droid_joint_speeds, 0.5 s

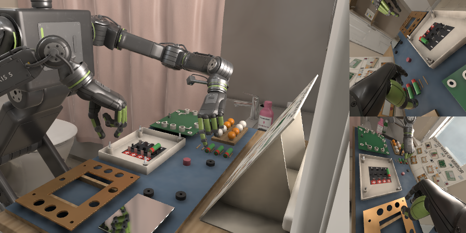R joints 49 52 -39 120 70 -80 9, 443 -172 140, -1 0 -100, 71 70 -1, 9, tips 15 29 124, 16 64 125, 6 44 75, -10 40 66, -21 39 60. L joints 69 31 -68 69 96 -64 -66, 588 119 55, 21 1 -98, -1 100 1, 47, tips 15 -4 125, 15 -89 126, 6 -44 74, -10 -40 66, -21 -39 59. Torso joints 360. Base. Camera 894 -661 423, -46 82 -34, 87 50 3

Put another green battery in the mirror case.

[0.00, 0.00, 0.00, 0.00, 0.00, 0.00, 0.00, 0.90, 0.000, 0.000, 0.000, 0.000, 0.000, 0.000, 0.000, 0.000, 0.000, 0.000, 0.000, 0.000, 0.000, 0.000, 0.000, -0.06, -0.03, 0.00, -0.05, -0.01, 0.04, -0.08, 0.67, 0.000, -0.021, 0.000, 0.000, 0.025, 0.000, 0.000, 0.000, 0.000, 0.000, 0.000, 0.000, 0.000, 0.000, 0.000, 0.000, 0.000, 0.000, 0.000]
